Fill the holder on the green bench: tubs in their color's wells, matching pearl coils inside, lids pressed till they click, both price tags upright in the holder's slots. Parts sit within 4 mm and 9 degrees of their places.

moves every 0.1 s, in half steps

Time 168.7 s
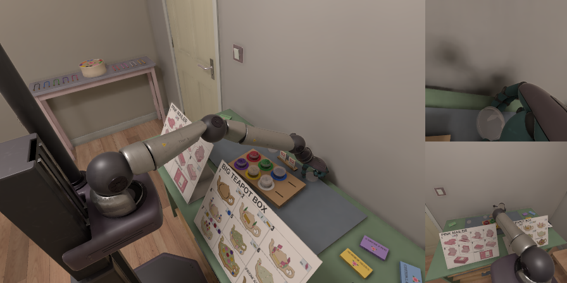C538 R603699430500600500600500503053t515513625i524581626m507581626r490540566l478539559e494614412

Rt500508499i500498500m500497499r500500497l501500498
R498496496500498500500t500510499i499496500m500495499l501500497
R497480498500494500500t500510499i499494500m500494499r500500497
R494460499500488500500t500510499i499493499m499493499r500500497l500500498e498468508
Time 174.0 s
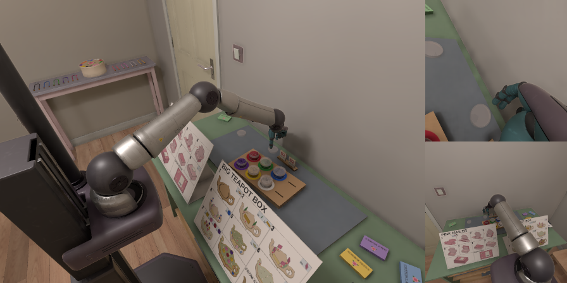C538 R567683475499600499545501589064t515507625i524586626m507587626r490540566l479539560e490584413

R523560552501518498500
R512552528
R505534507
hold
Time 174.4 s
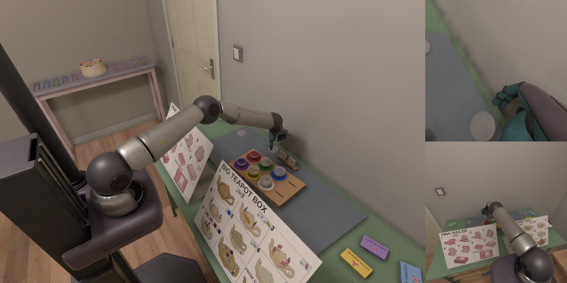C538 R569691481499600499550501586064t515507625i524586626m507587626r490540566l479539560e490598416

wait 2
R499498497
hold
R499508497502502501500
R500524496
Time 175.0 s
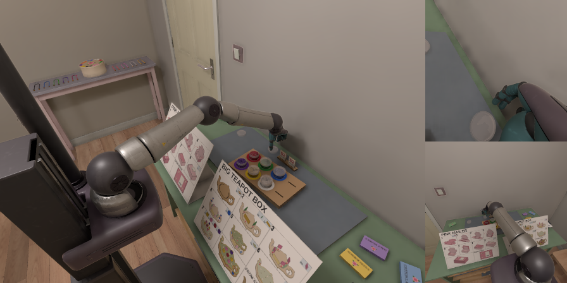C538 R569692481500600500551500586064t515507625i524586626m507587626r490540566l479539560e490599416

R500540496t500502500m500499500
R500544496501502498500t500506500i499497500m500497500r500501499l500500499
R499536497t500501500i499500500m500499500r500501500l500501500
R499520497t500506500i500497500m500496500r500500499l500500499
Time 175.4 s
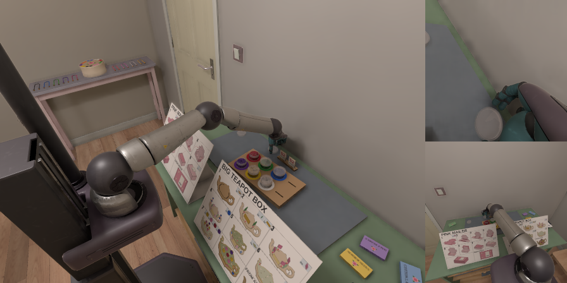C538 R569698481500600500552500586059t515511625i523585626m507585626r490540566l479539559e491604416

Rt500499500i500499500m500499500r500500501l500500501
hold
Rt500504500i500490500m500489500
Rt500507500i500489500
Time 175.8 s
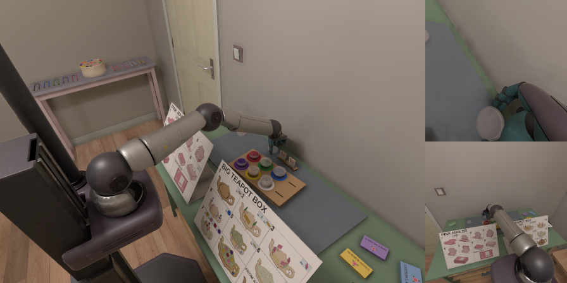C538 R570699481500600501552499586052t515513625i524579626m507580626r490540567l479539560e491605416

Rt500503500i500500499m500498500r500500499
Rt500509499i500501499m500500499r500500498l500500498
Rt501514498i499498499m499498498r500500497l501500497
Ri499495500r500500497
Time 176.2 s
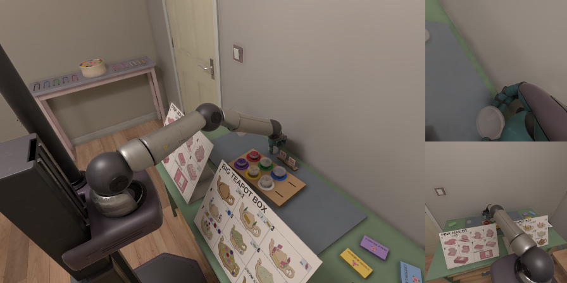C538 R569699481500600500552500586049t515515624i523580625m506580625r490540564l479539558e491605416

R499492497500498500500t501513498i499493500m500493499r500500497l501501497
R498476499500496500500i500492499r500500497
R494448494500492500500i500492499r500500497l500500498
R485416489500484500500m500493499r500500497l500500498
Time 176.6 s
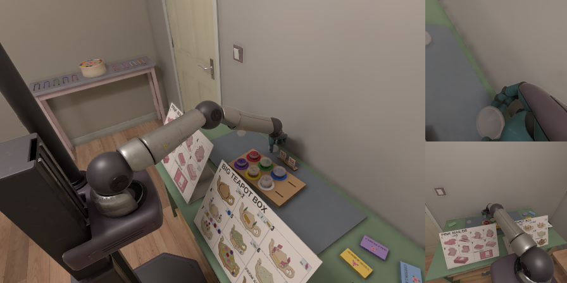C538 R569695480500600500550500587048t515516624i524579625m506579625r490540561l479540555e491602416

R467402477500476500500l500500498e492396491
R444406461500470500500r500501497l500501498e485376482
R421428445502466501500e485372470
R402454434502462501500e488382461
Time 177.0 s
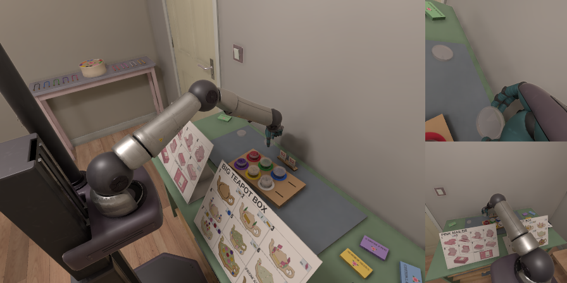C538 R560681475500600500535500594048t515515624i524579625m506579625r490541558l478541553e489583413

R395482430502464501500t500513499r500501498l500501498e494402455
R398504432500468500500e500426456
R416518445499474502500
R441526462499482502500t501514498i499494500r499502499
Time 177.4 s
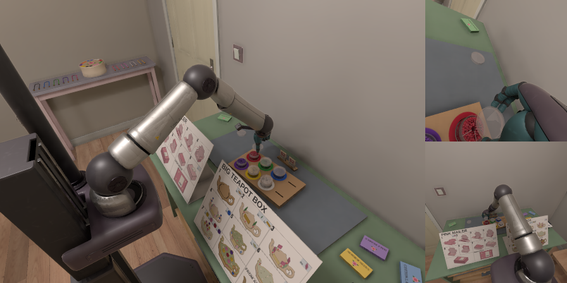C538 R545681465500600501518499598048t515515625i524579625m506579625r490542556l478542551e489568406

R467524477499488502500
R485516487
hold
hold
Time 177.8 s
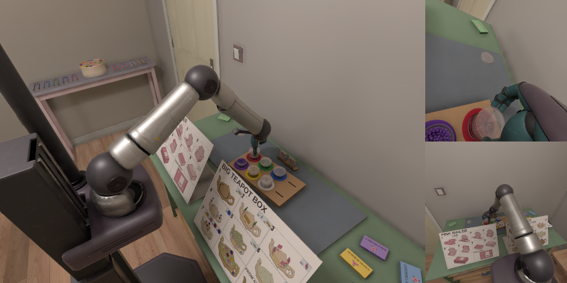C538 R542684463500600500514500599048t515516625i524579626m506579625r489543556l478542551e490568404

R499500497
hold
hold
R499502497
R498506496502500501500
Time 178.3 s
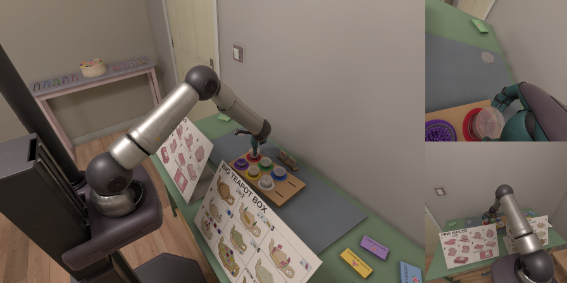C538 R542685463500600500514500599048t515516625i524579626m506579625r489543556l478542551e490568404

R498510496
R499514497
R498516499
R498516499t501510499i499495499m500495499
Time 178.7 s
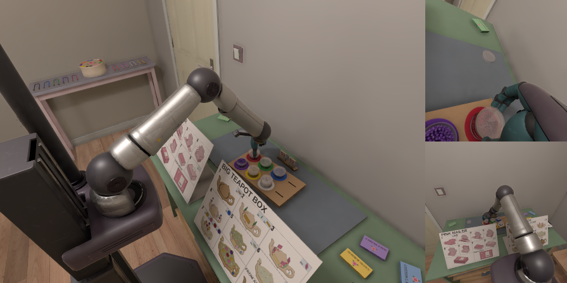C538 R542687463499600501514499599048t515516625i524579626m506579625r489543556l478542551e491570404

Rt500503500i500498500m500498500
Rt500499500i500501500m500501500
R499500497t500497500i500503500m500503500
Rt500495500i500505500m500505500
Rt500493500i500506500m500506500r500498504l500498504
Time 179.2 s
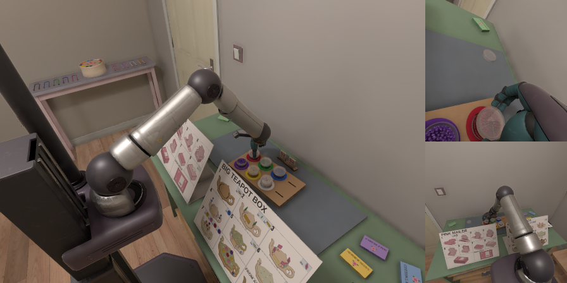C538 R541688463499600501514499599055t515512625i524582626m506582625r489543556l478542551e492571404

Rt500496500i500503500m500503500l500499503
Rr500498507l501498506
R499494497r500500504l501500503
R500478500r500500504l500500503
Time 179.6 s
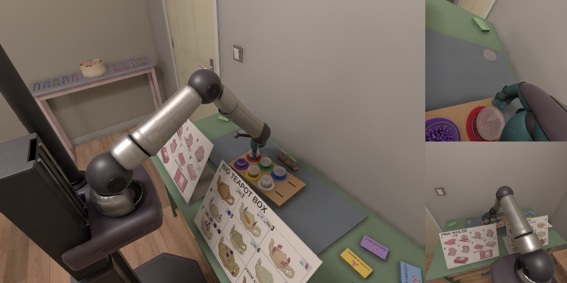C538 R541688463499600501514499599062t515508625i524585626m506585625r490541562l478540556e492571404

R498460508500502500500t500499500i500501500m500501500l500500502
R491450543500506500500r500500502
R482454584500512500500r500500502
R474466621500516500500m500501500l501500501
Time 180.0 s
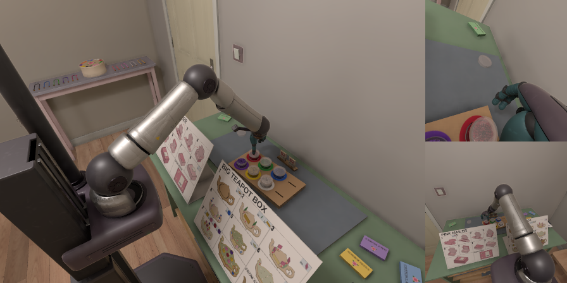C538 R541682469499600501517499599063t515508625i524586626m506586625r490541565l478540558e488568406

R470480637500520500500r500499501e432534586
R470490644498522499500
R472496645499524497500
R470504644499524497500
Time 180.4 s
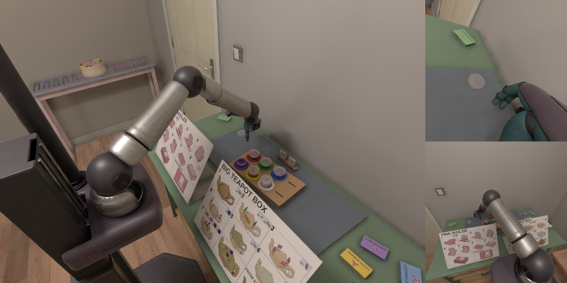C538 R537680492499600500528501596064t515507625i524586626m506586625r490540566l479540559e477575421

R471514643501524498500
R473534632501522498500
R476550615501520498500
R479558580501516498500
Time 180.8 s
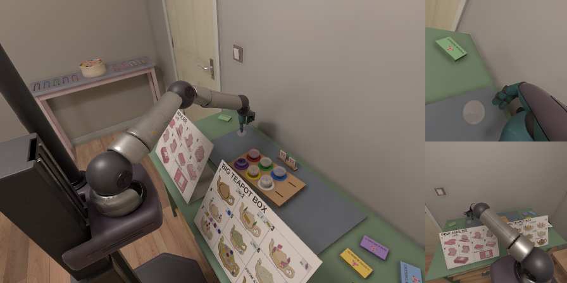C538 R533684514500600499540501592064t515507625i524586626m506587625r490540566l479540559e468593432

R486554545
R493536517
R498518503
hold
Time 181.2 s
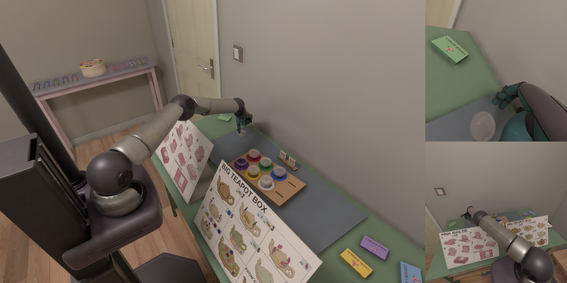C538 R531691521500600500544500590064t515507625i524586626m506587625r490540566l479540559e467605434

hold
hold
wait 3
R500496493
hold
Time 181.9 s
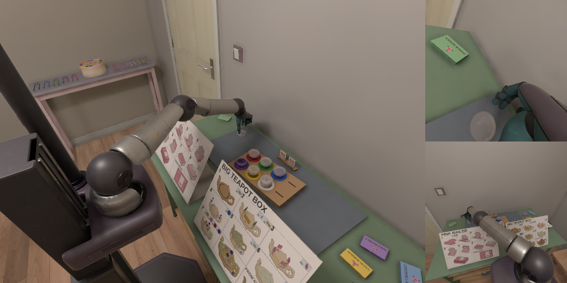C538 R531691520500600500544500590064t515507625i524586626m506587625r490540566l479540559e467605434

hold
hold
hold
R499516497
R499532497t500503500i500497500m500497500
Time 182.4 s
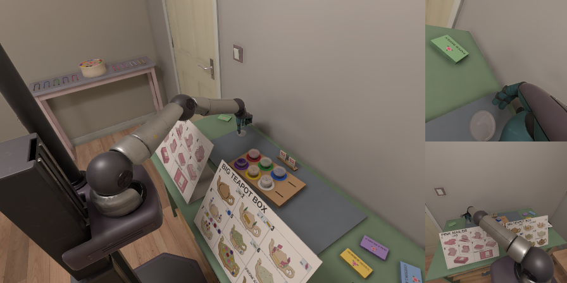C538 R531692520500600500544500590064t515507625i524586626m506587625r490540566l479540559e467604434

R500546496i500498500m500498500
R500542496502502501500i500498500m500498500
R499528497t500504500i500498500m500497500
R499512497t500499500i499500500m500499500
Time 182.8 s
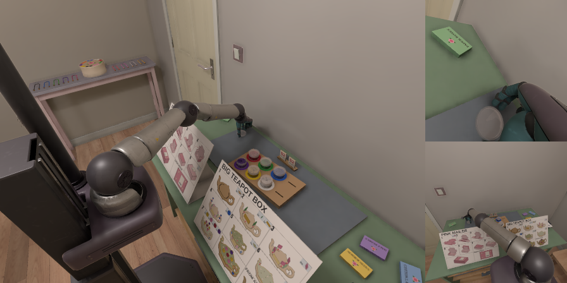C538 R531699520500600500544500590058t515511625i524584626m506584625r490540566l479540559e469611433

Rt500499500i499500500
Rt500505500i500494500m500495500
Rt500510500i501490500
Ri501494500
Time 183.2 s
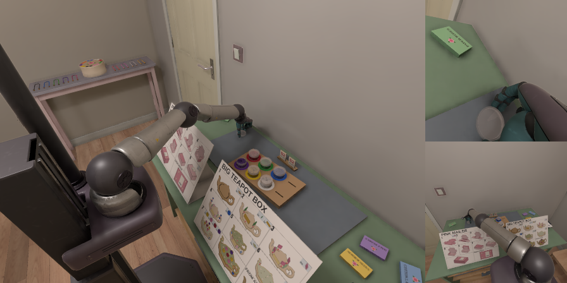C538 R531699520500600500545500590052t515512625i524578626m506580625r490540566l479540559e469611433

Rt500499500i500500499m500495500
Ri499501500m500495500
Rt501502500i499497500m500499500
Rt501509499i499494500m500498499r500500499l500500499
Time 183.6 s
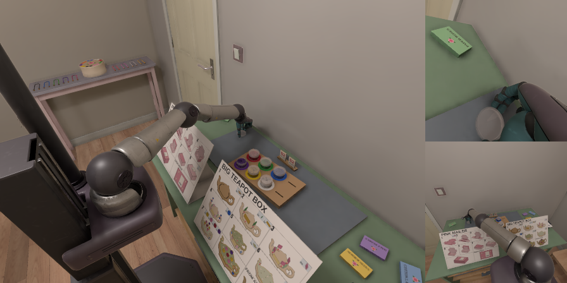C538 R531699520500600500545500590051t515512625i524578626m506578626r490540566l479540559e469612433

Rt501515498i500493499m500496499r500500497l500500497
R499498495t501515498i500493499m500495499l501500497
R500482496500496500500t501515498i500492499m500494499r500500497
R500460493500494500500r500500497l501501498
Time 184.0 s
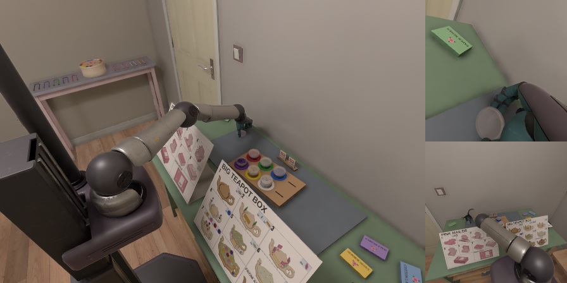C538 R531699520500600500544500590048t515514624i524577626m506577625r490540563l479540556e469611433

R500428477500486500500i499491499l500500498e496420500
R496408454500476500500r500500497l500500498e500384493
R494408423500466500500r500501497l500500498
R490422397500460500500
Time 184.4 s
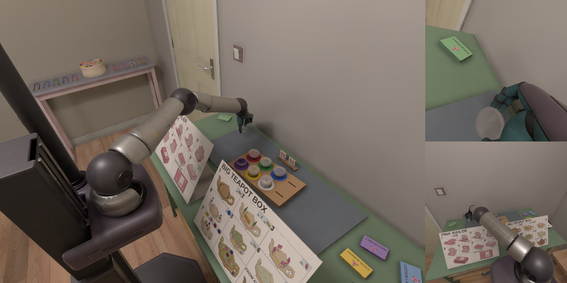C538 R531687515500600500534500594048t515514624i525577626m506577625r490540559l479540554e469594432

R488446380500456500500r500501498l500501498
R485464374500454500500
R485480374499454502500r500501498
R486490372499454502500e550438432
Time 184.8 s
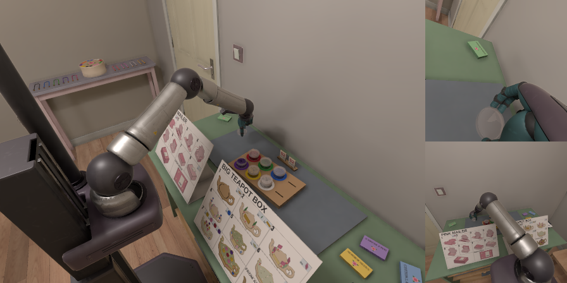C538 R529679495501600500510500599048t515514624i525577626m506577625r490541557l478541552e477575421

R487496370499452502500e547452435
R488500369500452500500e544460435
R490502365502454501500r500502499l500501499e543468437
R489504362499456502500
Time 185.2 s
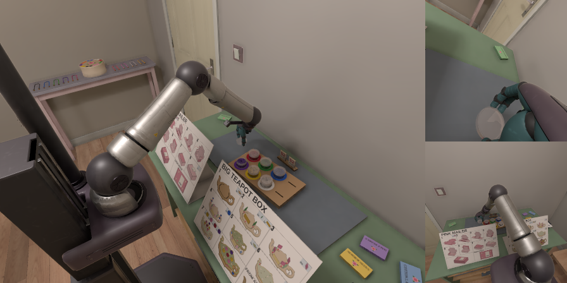C538 R527679475501600500484500599048t515514624i525577626m506577625r490542556l478541551e484566410

R490510365499460502500
R490516377499464502500
R493522404499474502500
R496526435499482502500
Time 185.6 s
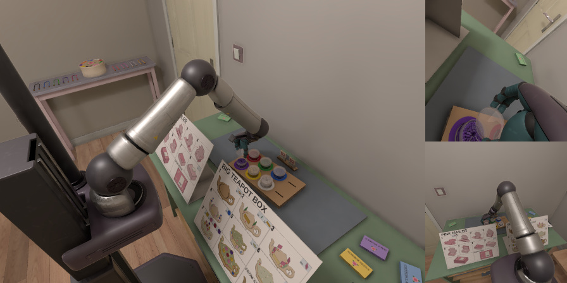C538 R525681455500600500464500593048t515514624i525577626m506577625r490543556l478542551e489563401

R497520466
hold
hold
hold
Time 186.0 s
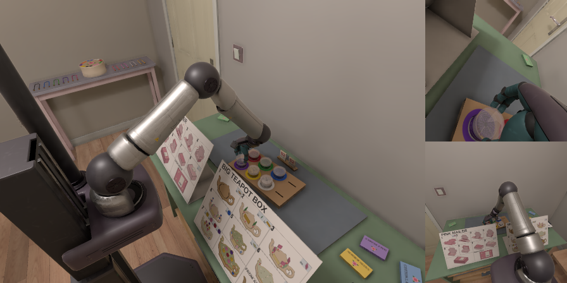C538 R525684451500600500460500592048t515514624i525577626m506577625r490543556l478542551e491564400

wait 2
R499498497
R499500497
R500504500
R500510500
R500514500
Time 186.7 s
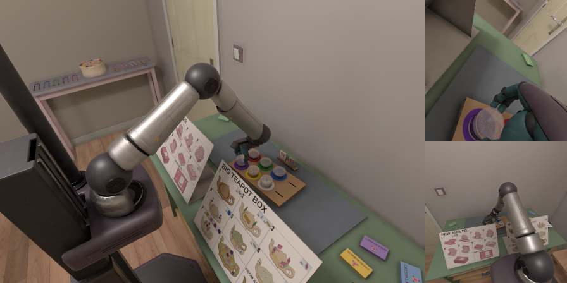C538 R525685451500600500460500592048t515514624i525577626m506577625r490544556l478542551e491565400

R498516499
R499516497
R499514497t501507499i499496499m500497499
Rt500499500i500499500m500499500
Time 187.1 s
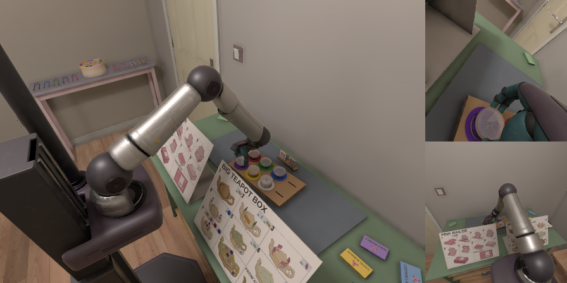C538 R525688451500600500460500592049t515514624i524577625m506577625r490544556l478542551e492567400

Rt500498500i500502500m500502500
Rt500497500i500505500m500505500
Rt500495500i500508500m500508500r500499502l500499501
Rm500506500r500496504l501497503
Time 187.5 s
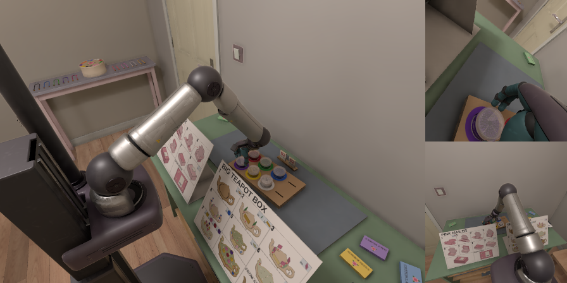C538 R525688451500600500460500592060t515509624i525584626m506584625r490543557l478541551e492567400

Rt500498500i499503500r500499505l500499504
Rr500499503l501499503
R498488499r500501504l501499506
R498472499r500500504
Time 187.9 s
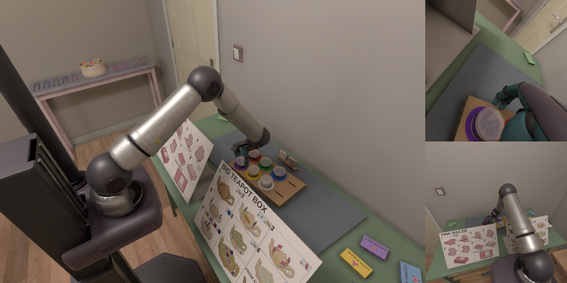C538 R525688451500600500460500592062t515508624i524585626m506585625r490541562l479539557e492567400

R499466497t500505500i500495500m500495500r500499505
R499474497
Rt500505500i500495500m500495500
Rt500504500i500495500m500495500
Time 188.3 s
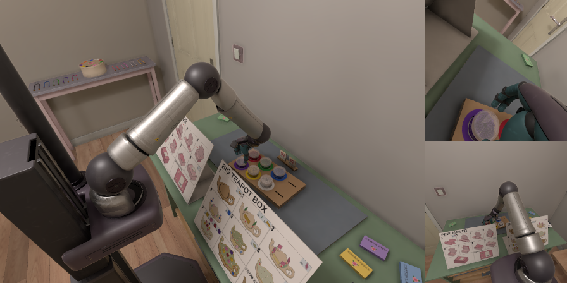C538 R525684451500600500460500592052t515513624i524580626m506580625r490540566l479539559e491564399

Rt500504500i500495500m500495500
Rt500504500i500495500m500495500
Rt500504500i500495500m500495500
Rt500504500i500495500m500495500
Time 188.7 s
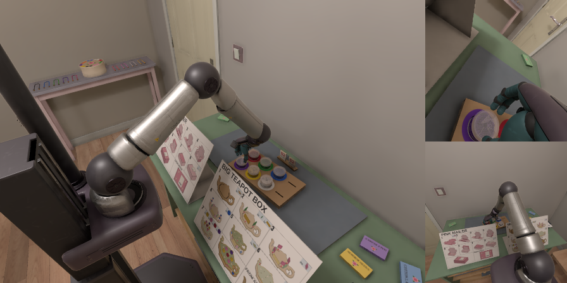C538 R525684451500600500460500592041t515518624i524573626m506573625r490540566l479539559e491564399

Rt500504500i500494500m500495500
Rt500504500i500494500m500495500
Rt500504500i500494500m500495500
Rt500505500i500494500m500495500
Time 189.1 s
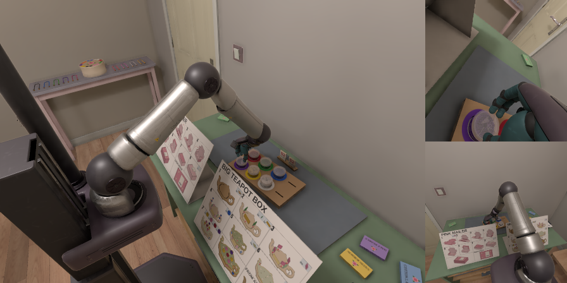C538 R525684451500600500460500592029t515522624i524566626m506567625r490540566l479539559e491564399

Rt500505500i500494500m500495500
Rt500505500i500494500m500495500
Rt500505500i500494500m500495500
Rt500505500i500494500m500495500
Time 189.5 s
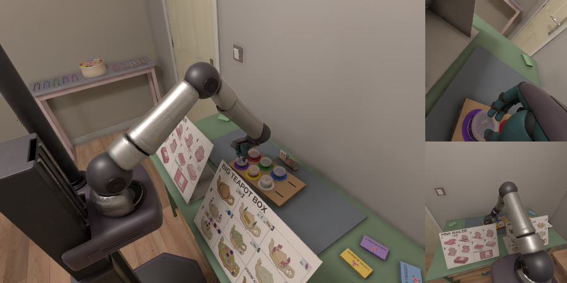C538 R525684451500600500460500592016t515528625i524559626m506561625r490540566l479539559e491564399

Rt500505500i500494500m500495500
Rt500505500i500494500m500495500
Rt500505500i500494500m500495500
Rt500505500m500495500
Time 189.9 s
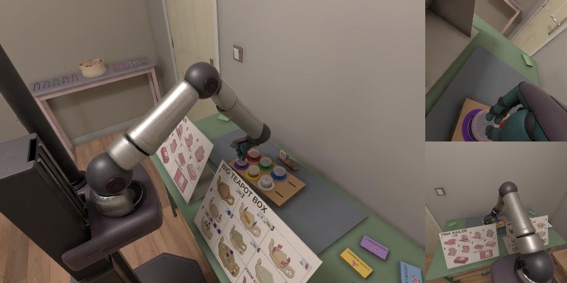C538 R525684451500600500460500592004t515534625i524552626m506555626r490540566l479539559e491564399

Rt500506500m500495500
Rt500506500
Rt500506500
Rt500503499i500499499m500498499
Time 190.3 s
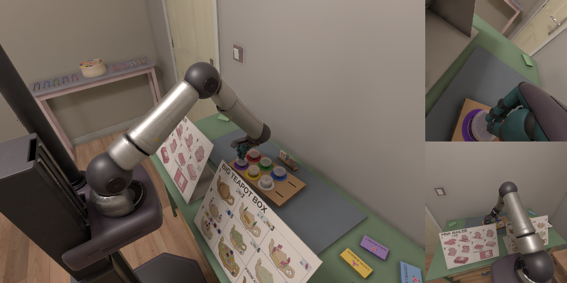C538 R525684451500600500460500592000t515540625i524551626m506551626r490540566l479539559e491564399

Rt500505498i499497499m500497499r500500499l500501499
Rt501509497i499496498m500496498r500500497l500501498
Rt500504499i499498499m500498499l501500497
Rr500500497l500500497
